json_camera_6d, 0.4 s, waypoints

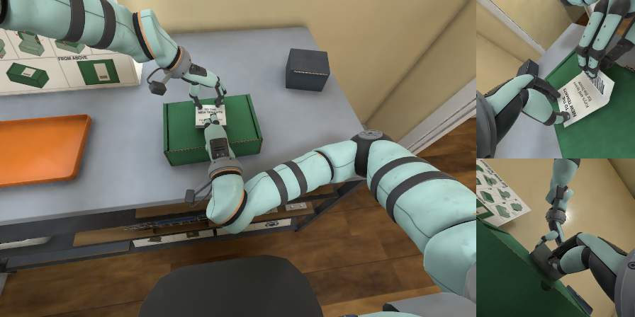R -61 -71 491, -16 -41 90, -9 -90 -42, 0, tips 14 41 102, 18 47 105, 5 46 104. L -76 -140 540, -3 51 86, -96 22 -16, 32, tips 13 -17 105, 18 -62 106, 3 -62 105. Base. Head -8 50. Camera 1304, 2 -50 -86
{"right": {"position": [-0.061, -0.071, 0.491], "rotation": [-0.983, 0.145, -0.110, -0.086, -0.903, -0.422], "gripper": 0.000, "thumb": [0.014, 0.041, 0.102], "index": [0.018, 0.047, 0.105], "middle": [0.005, 0.046, 0.104]}, "left": {"position": [-0.076, -0.140, 0.540], "rotation": [0.266, 0.834, -0.484, -0.964, 0.216, -0.157], "gripper": 0.032, "thumb": [0.013, -0.017, 0.105], "index": [0.018, -0.062, 0.106], "middle": [0.003, -0.062, 0.105]}, "base": [0.000, 0.000, 0.000], "head": [-0.139, 0.865]}

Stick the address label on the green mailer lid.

{"right": {"position": [-0.061, -0.071, 0.491], "rotation": [-0.983, 0.145, -0.110, -0.087, -0.903, -0.421], "gripper": 0.000, "thumb": [0.016, 0.065, 0.087], "index": [0.016, 0.021, 0.088], "middle": [0.004, 0.032, 0.095]}, "left": {"position": [-0.073, -0.117, 0.540], "rotation": [0.266, 0.835, -0.482, -0.964, 0.218, -0.155], "gripper": 0.032, "thumb": [0.013, -0.017, 0.105], "index": [0.017, -0.062, 0.106], "middle": [0.003, -0.062, 0.105]}, "base": [0.000, 0.000, 0.000], "head": [-0.138, 0.865]}
